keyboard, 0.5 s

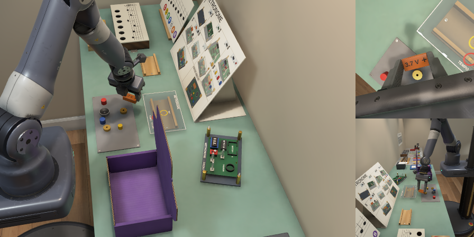R -139 992 1081, 7 94 35, 93 7 -37, 49. Base. Camera 1054, 2 71 70, 100 -3 0

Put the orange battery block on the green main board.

> d91 r19 s53 k1 e20 j3 x10
